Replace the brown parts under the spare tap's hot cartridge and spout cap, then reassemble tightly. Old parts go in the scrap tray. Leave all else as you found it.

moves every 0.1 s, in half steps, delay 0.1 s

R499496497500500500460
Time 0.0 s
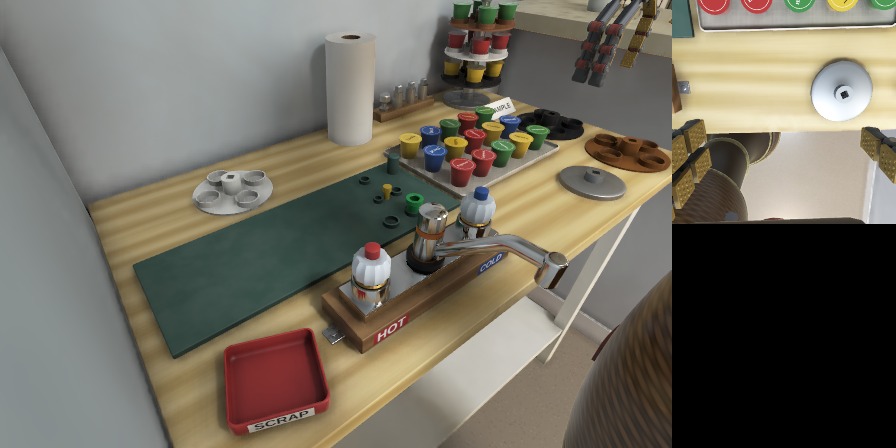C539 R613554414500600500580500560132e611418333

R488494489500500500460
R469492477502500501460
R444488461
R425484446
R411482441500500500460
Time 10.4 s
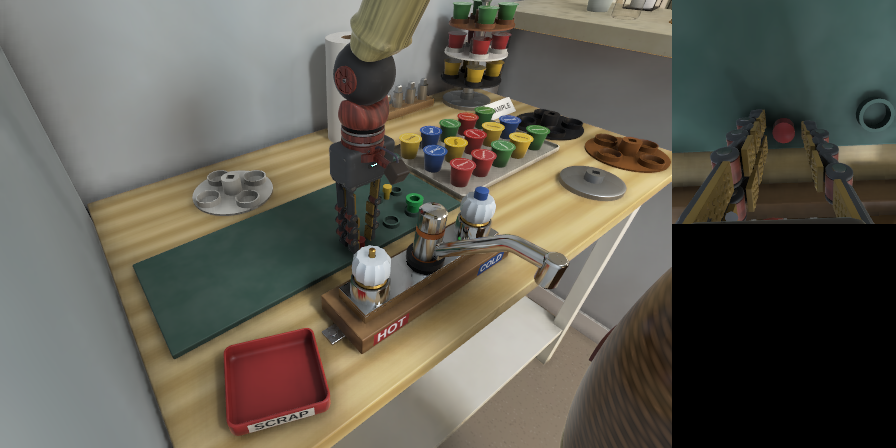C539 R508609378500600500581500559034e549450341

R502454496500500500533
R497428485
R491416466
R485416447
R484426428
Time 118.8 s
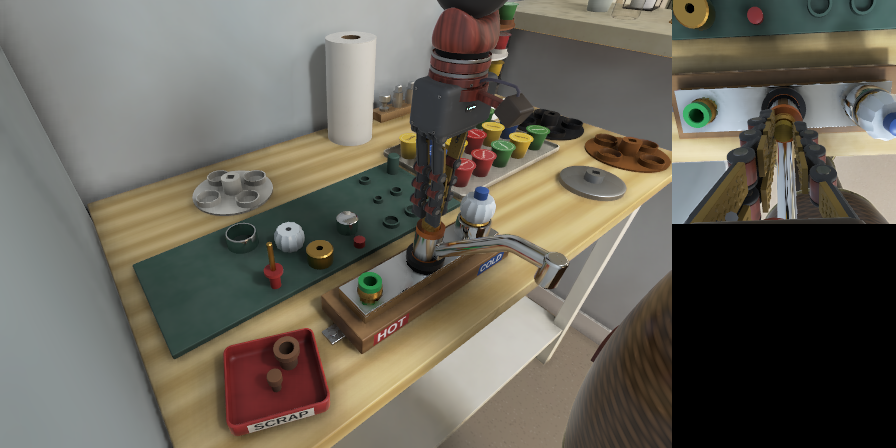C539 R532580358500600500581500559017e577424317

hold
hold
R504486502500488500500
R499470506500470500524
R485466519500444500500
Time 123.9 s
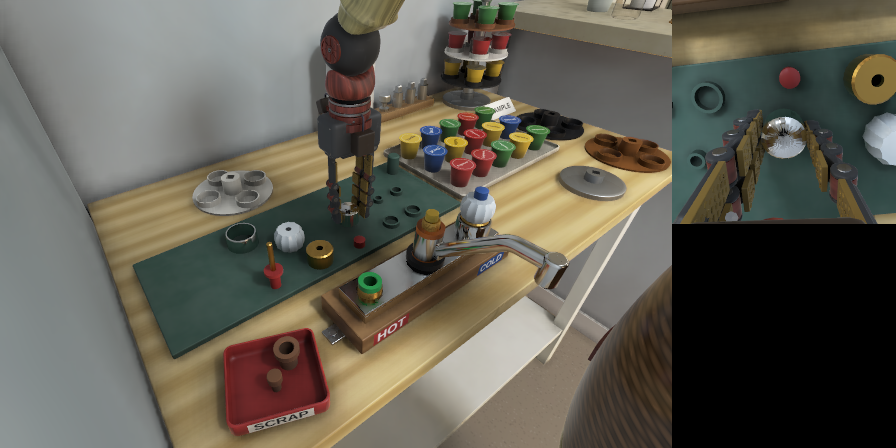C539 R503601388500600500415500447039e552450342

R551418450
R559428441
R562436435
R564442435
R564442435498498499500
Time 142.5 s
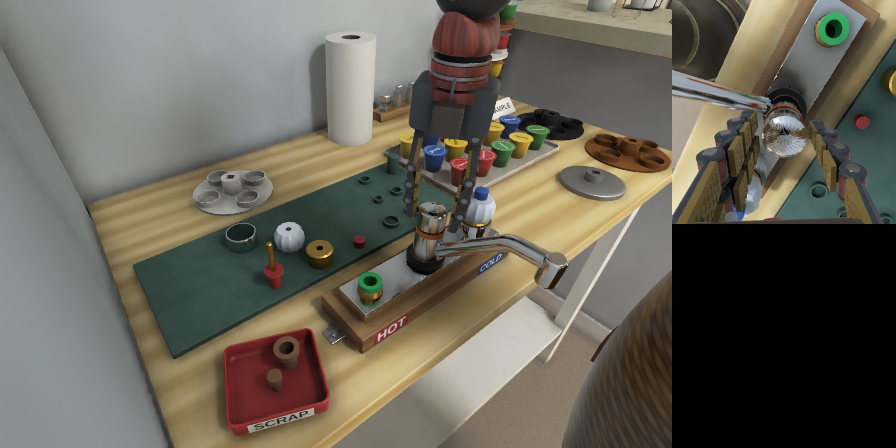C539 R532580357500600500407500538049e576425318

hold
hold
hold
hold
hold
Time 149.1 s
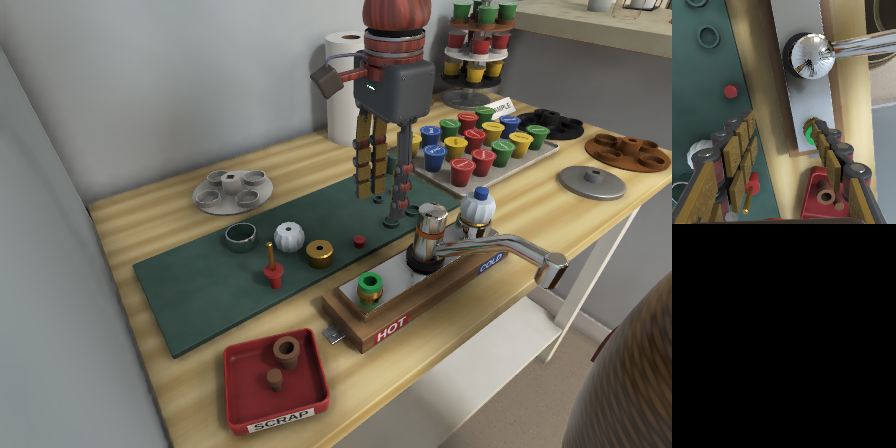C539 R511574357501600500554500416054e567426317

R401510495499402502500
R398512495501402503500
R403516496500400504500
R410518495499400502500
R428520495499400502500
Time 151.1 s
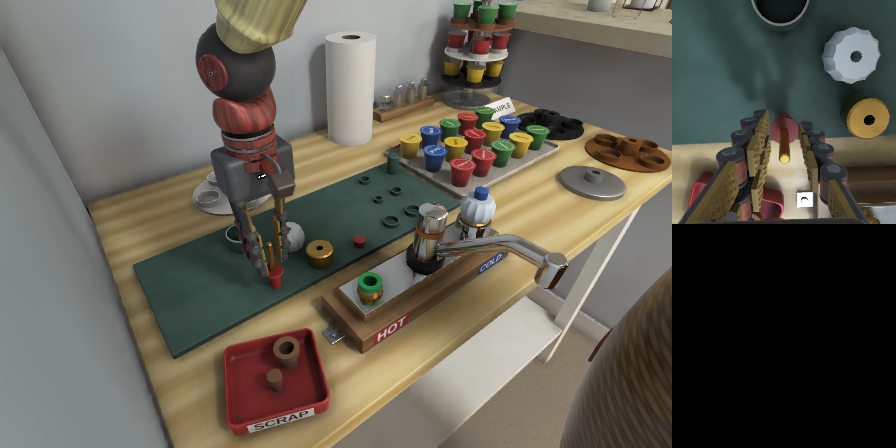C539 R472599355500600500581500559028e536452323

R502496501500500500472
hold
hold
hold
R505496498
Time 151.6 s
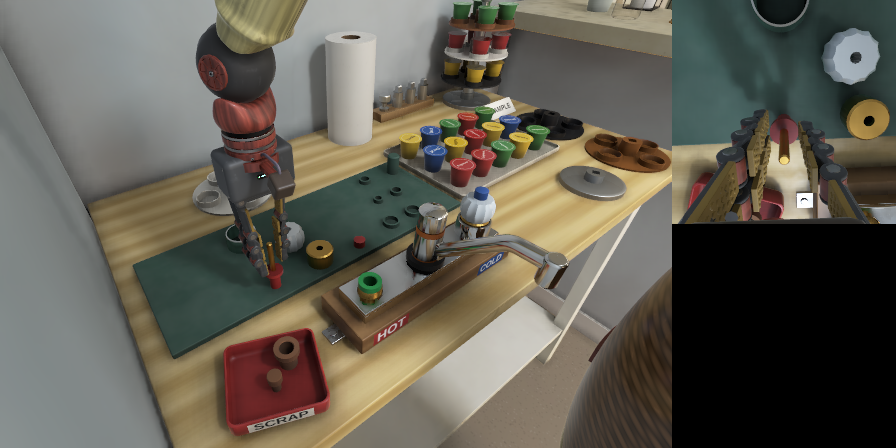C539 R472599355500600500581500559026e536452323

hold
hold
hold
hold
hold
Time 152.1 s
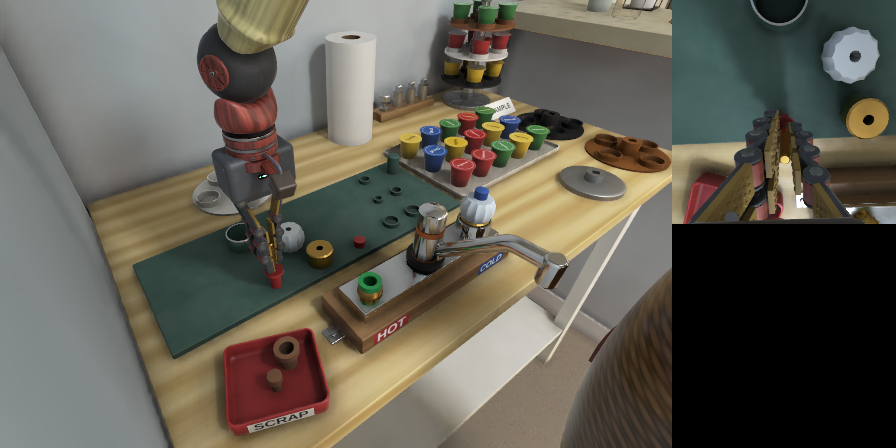C539 R472599355500600500581500559007e536452323

hold
hold
hold
hold
R505478498
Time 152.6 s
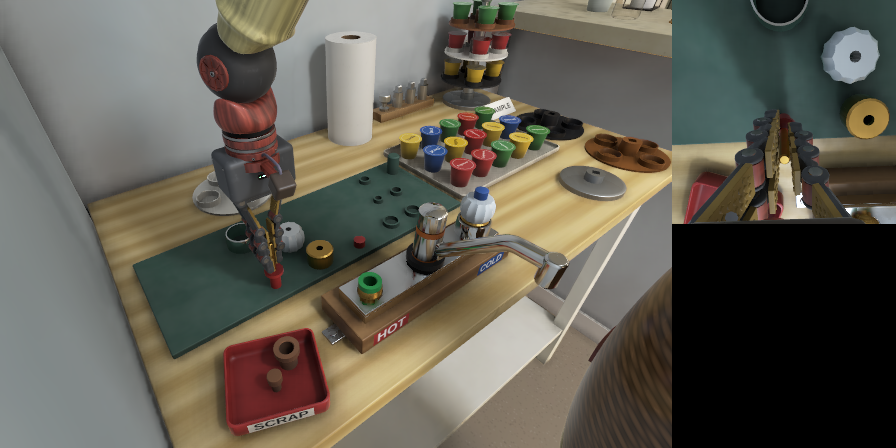C539 R472599355500600500581500559007e536452323

R514458496
R536442488499500502500
R563438479
R585442473
R596450470
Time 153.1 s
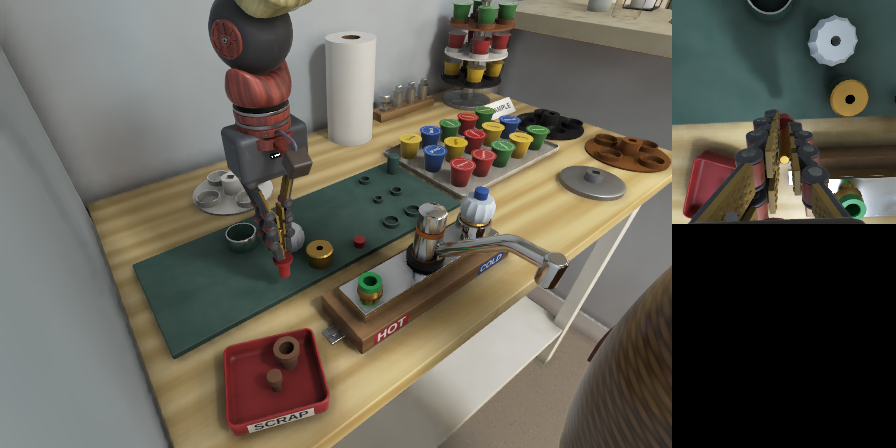C539 R478589352499600500581501559007e544442320

R599460467
R596464470
R588474472
R572486475
R547504484
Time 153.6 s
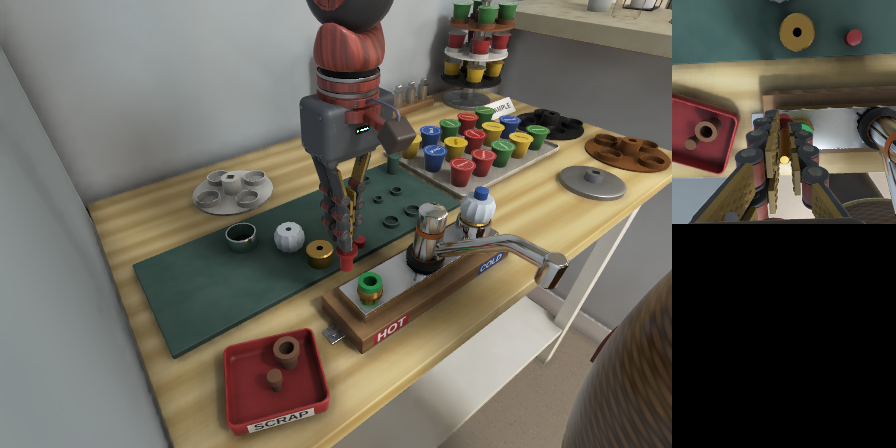C539 R502579344498600500581501558007e562428313

R522518493
R507516499
hold
hold
hold
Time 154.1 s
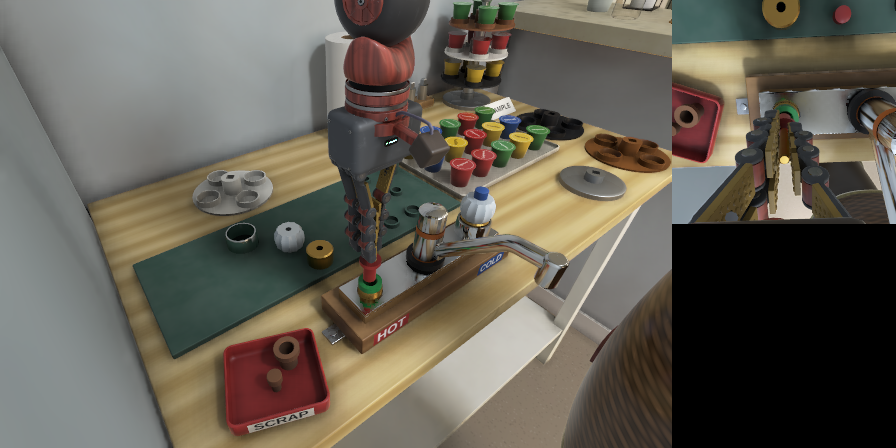C539 R508582342500600500581500559007e563428312

R505496498
hold
R502500501
R502504501
R502506501
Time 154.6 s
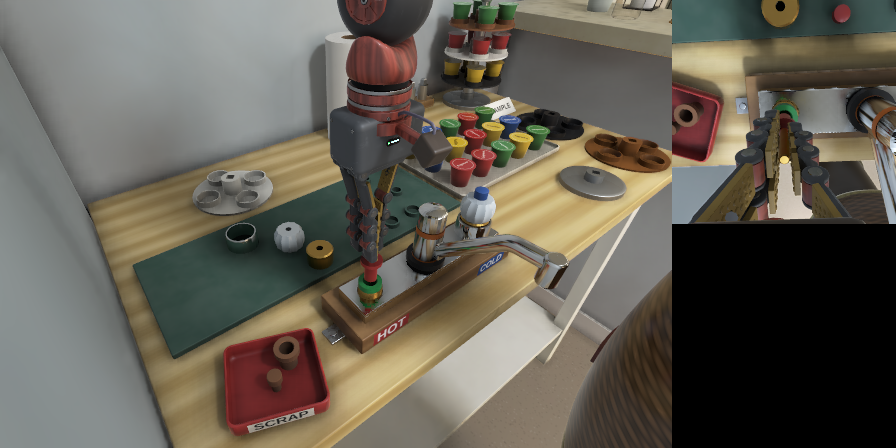C539 R508582342500600500581500559007e563428312

R503508499
R503506499
R503506499
R503508499
R503510499
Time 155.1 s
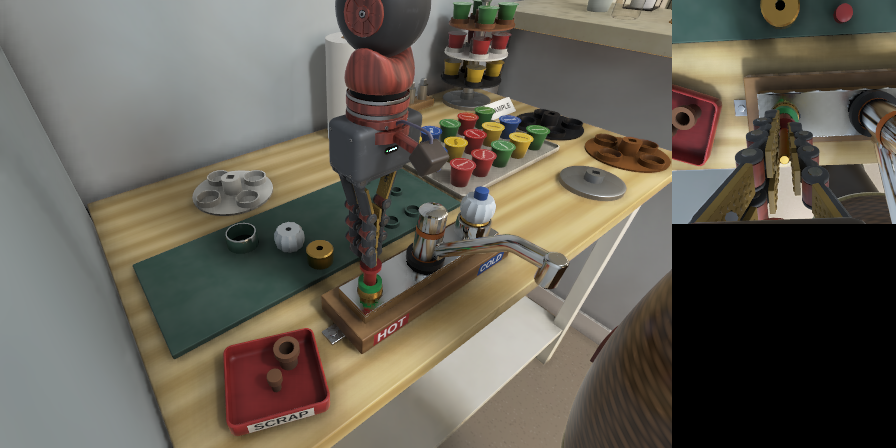C539 R508585342500600500581500559007e562430313

R503510499
R503510499
R503512499
R503512499
R503510499
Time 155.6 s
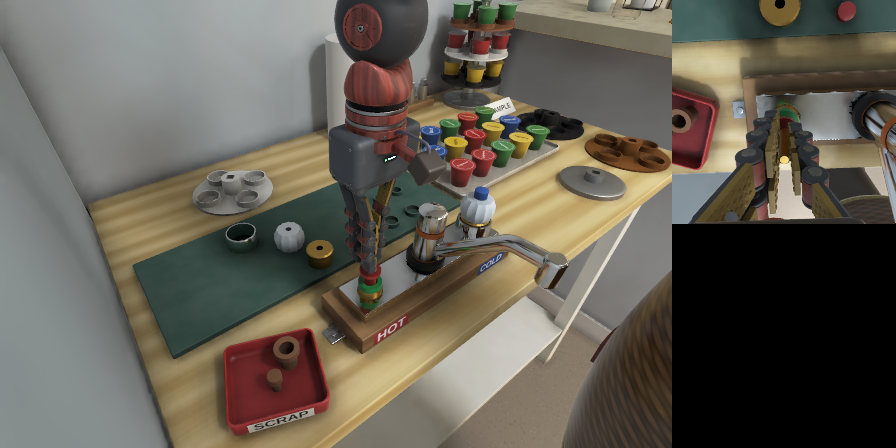C539 R508587342500600500581500559007e560431314

R503510499
R503510499
R503510499
R503510499
R503510499
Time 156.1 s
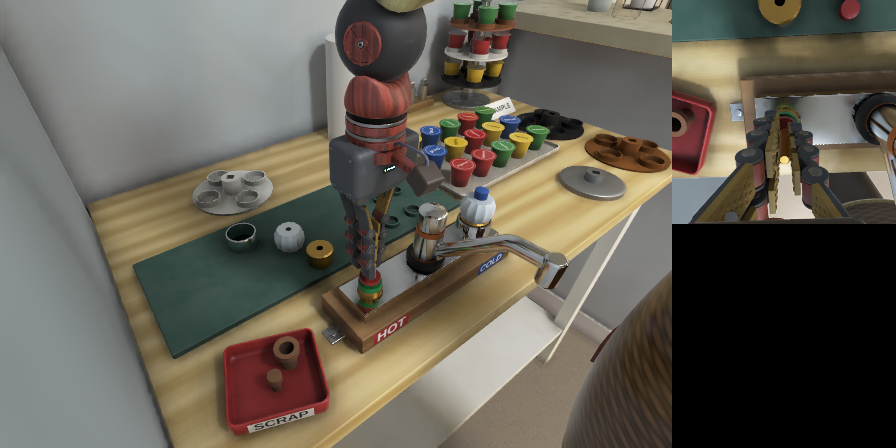C539 R508591342500600500581500559007e558433315

R503510499
R503512499
R503514499
R503498499
hold
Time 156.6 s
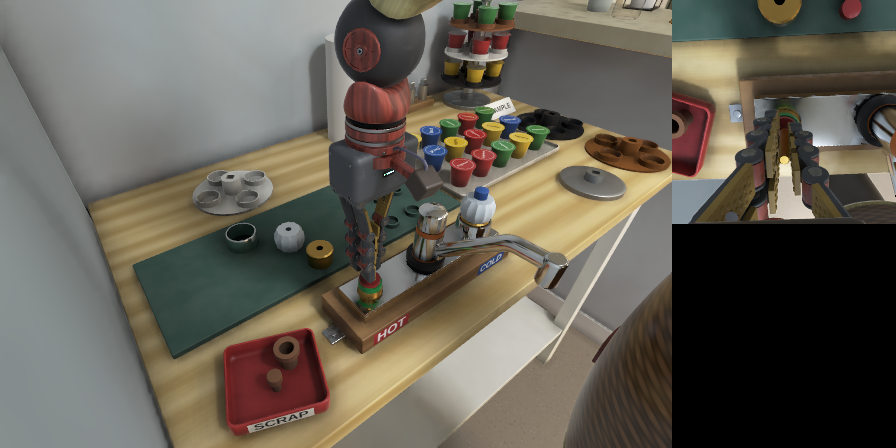C539 R508591342500600500581500559007e557434316

hold
hold
hold
hold
R503498499500500500519
hold
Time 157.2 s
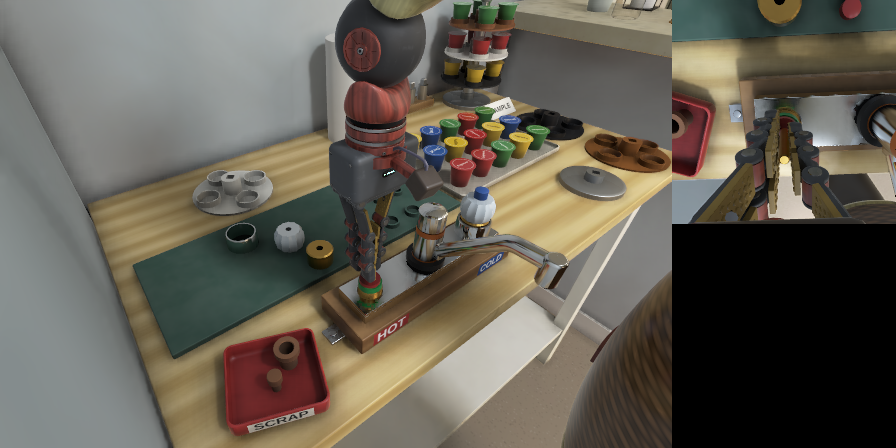C539 R508591342500600500581500559007e558433315

hold
hold
hold
hold
hold
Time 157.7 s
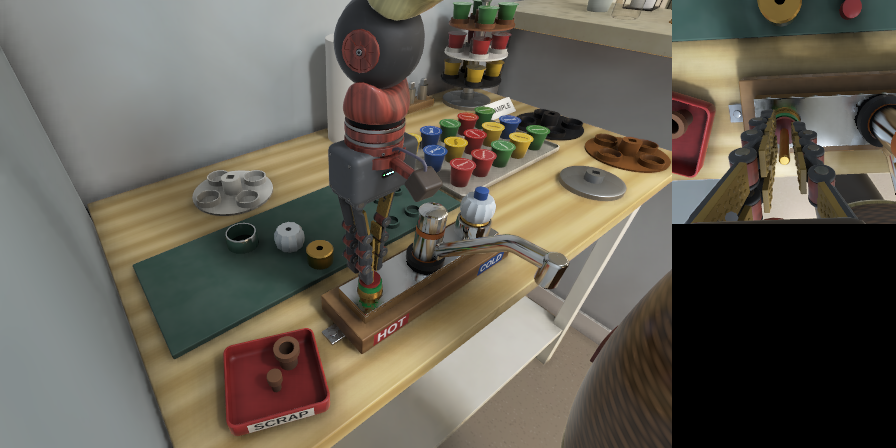C539 R508592342500600500581500559022e558434315

hold
R504486500500492500500
R504468500500476500500
R503452499500454500500
R504444497500430500500
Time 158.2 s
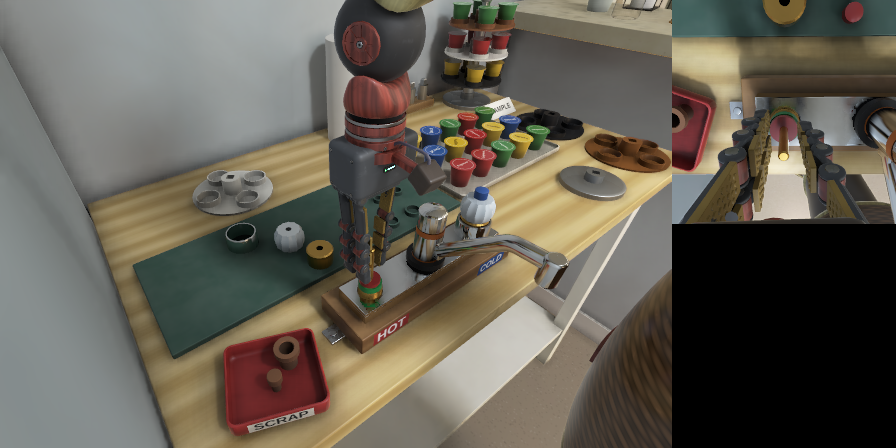C539 R508589343500600500576500565026e559432315

R500446504500412500500
R492454516500406500500
R483468527500406500535
R476484537500406500500
R472496544500406500500
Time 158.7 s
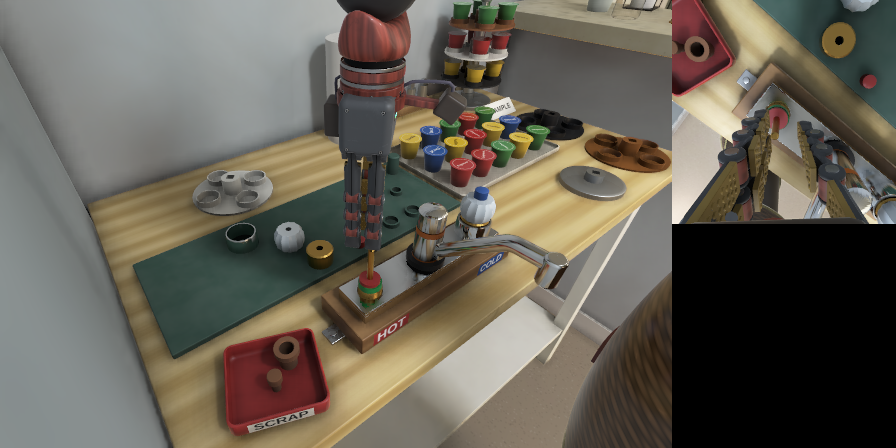C539 R506577345500600500512500599026e565427313

R469500545502406501500
R472504544502404501500
R473506542502404501500
R474510540502406501500
R474516540502406501500
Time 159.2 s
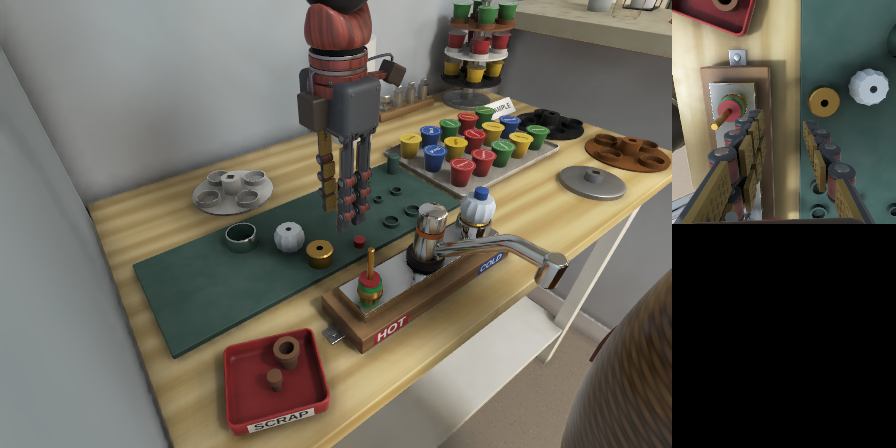C539 R498578357500600500432501574041e559431319

R476526537502406501500
R480534533500406500500
R485540524500406500500
R491544518501404503500
R494546511501404503500
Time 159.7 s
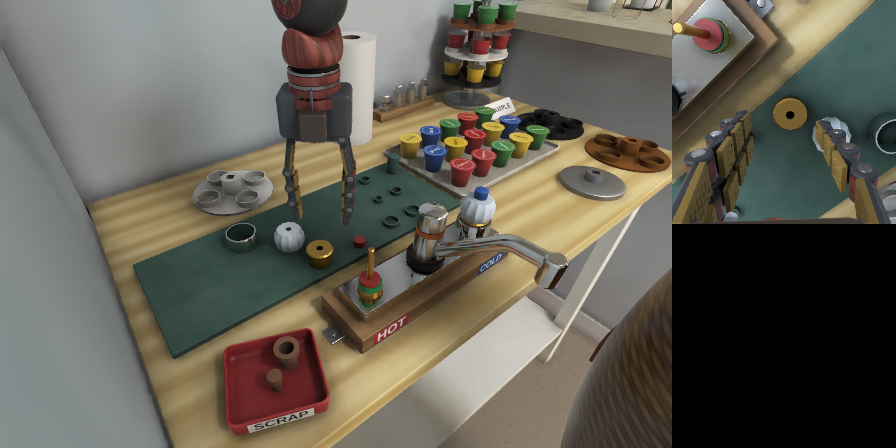C539 R491586366501600499400501497061e551440326

R500542504501406503500
R502532501502424501500
R502512501502458501500
R503500499
hold
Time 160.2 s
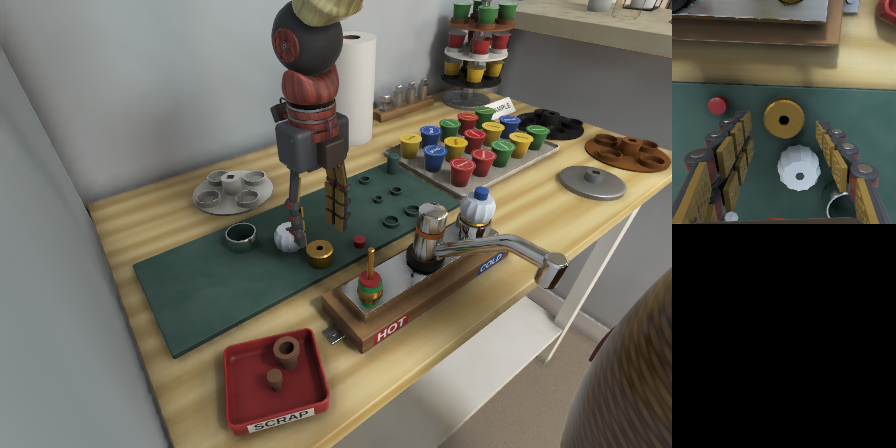C539 R490596368500600500425500434061e546446330

hold
R503514499499502502500
R503534499
R504548500
R503546499
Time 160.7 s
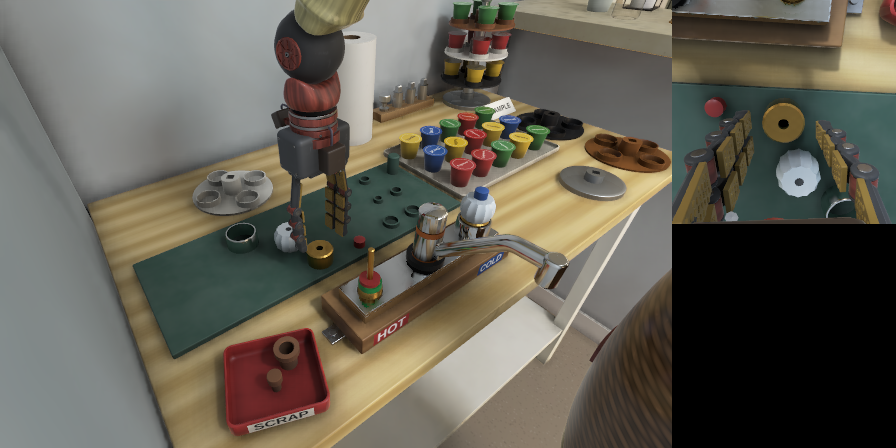C539 R490600368500600499425499434061e545448331

R505536498
R503522499
R503508499
R503500499
hold
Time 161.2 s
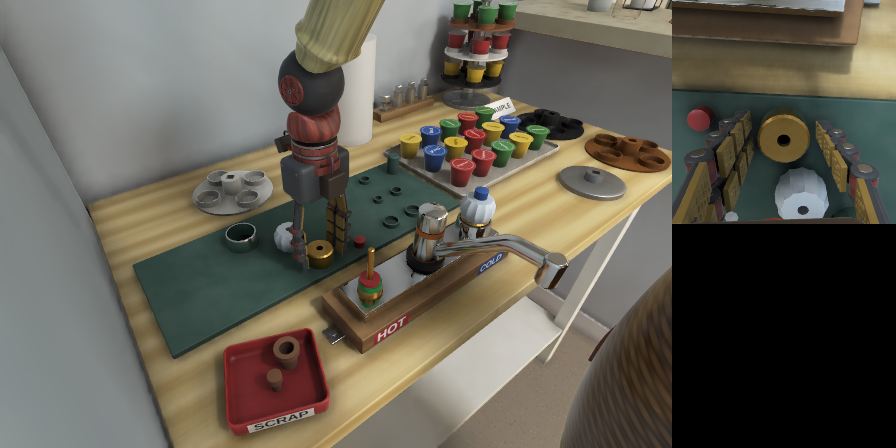C539 R490609368500600499425499434061e542454333

R503496499500500500478
hold
hold
hold
hold
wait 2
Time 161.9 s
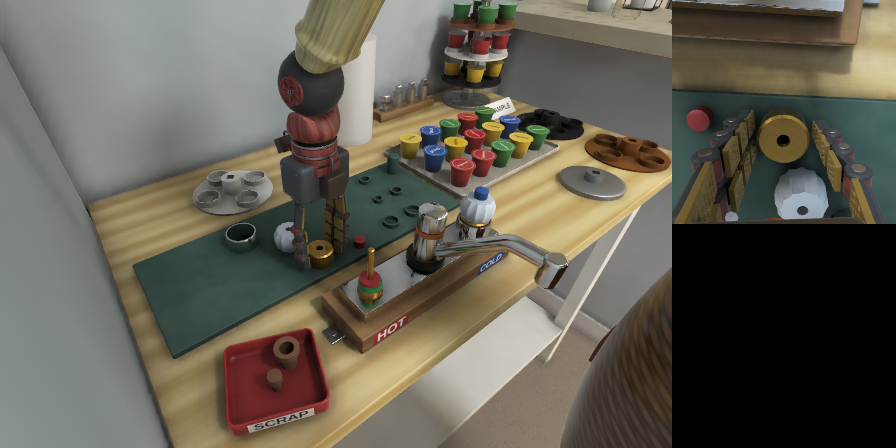C539 R490609368500600499425500434051e542454333

hold
hold
hold
hold
hold
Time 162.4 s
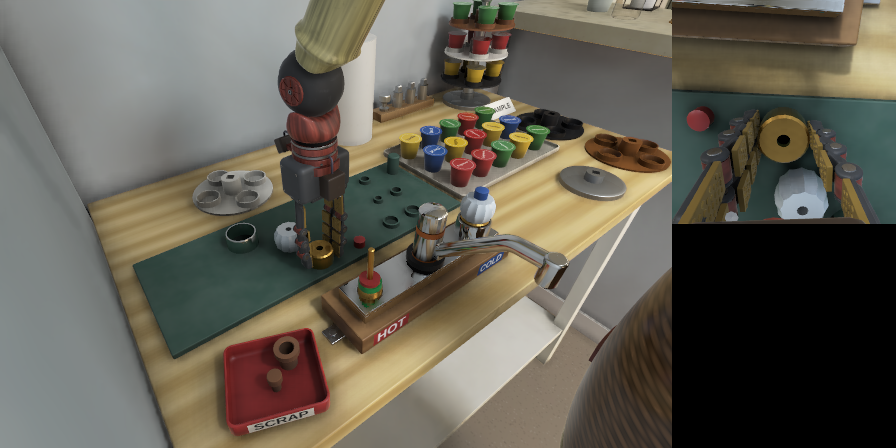C539 R490609368500600500425500434044e542454333

R504478500502500501500
R504454500
R507422495502498501500
R512404486500496500500
R520396475498494499500
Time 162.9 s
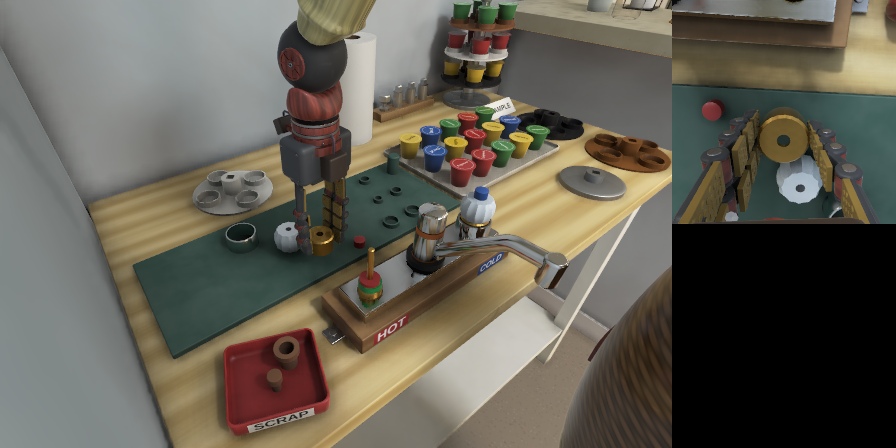C539 R491598367499600501426500433044e545448330

R530400461
R541414445498496499500
R551430430498496499500
R559450420498496499500
R560468421499496497500
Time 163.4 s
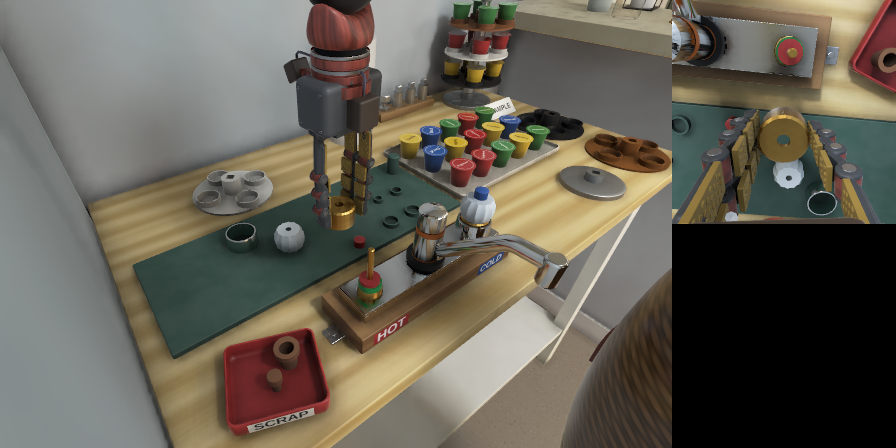C539 R500577354499600501428500430044e560430318

R552488433499494497500
R538506450498494499500
R520526475
R509538491498498499500
R503538499498498499500
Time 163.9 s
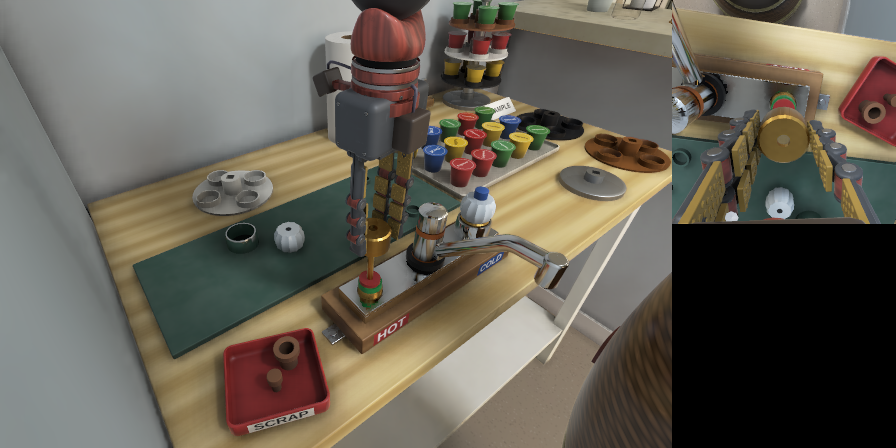C539 R509578341500600500431500427044e567425310

R503526499
R505510498
hold
hold
hold
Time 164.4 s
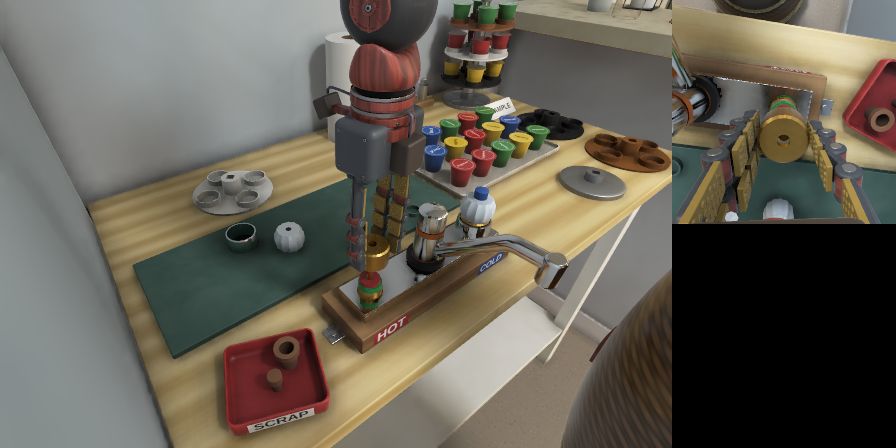C539 R509583341500600500432500427044e564428312

hold
R500502500
R501506498500498500500
R503508499
R504506500
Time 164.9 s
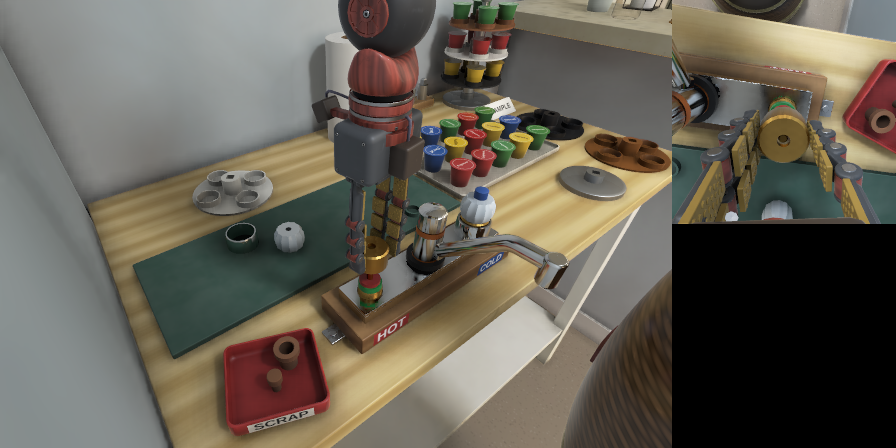C539 R509584341500600500432500426044e563429312

R504506500
R503506499
R503506499
R502506501
R502508501
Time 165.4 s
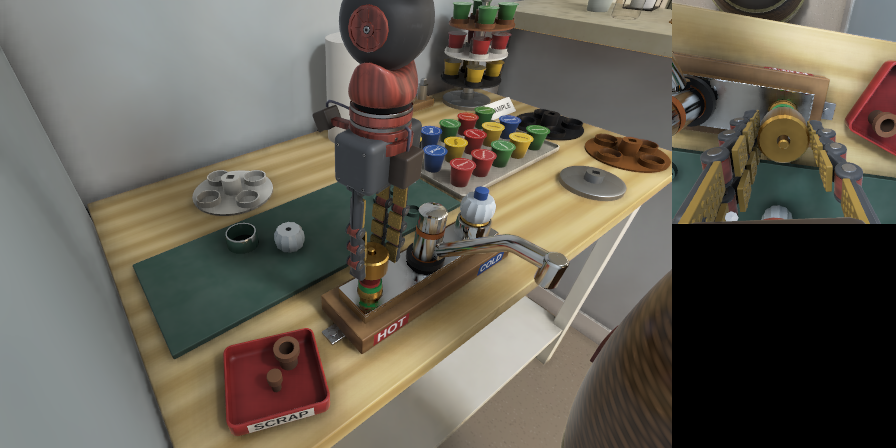C539 R509587341500600500432500426044e561430313

R503508499
R503508499
R503506499
R504506500
R505506498
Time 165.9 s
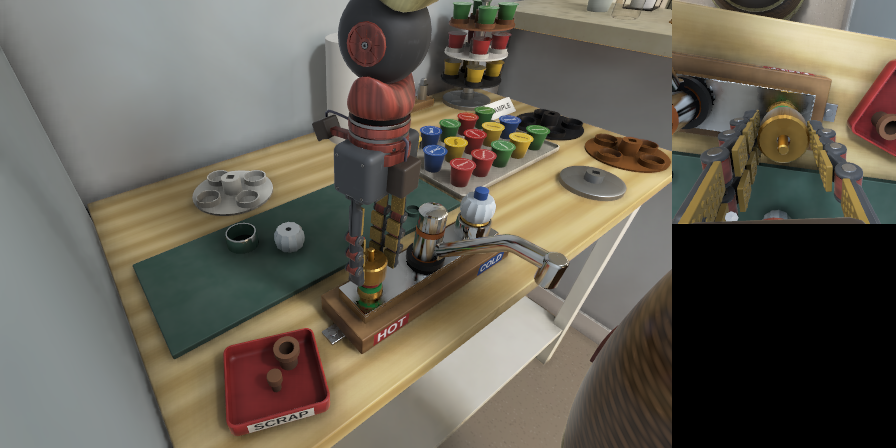C539 R509590341500600500432500426044e559432314

R504508500
R503508499
R503508499
R503506499
R503506499
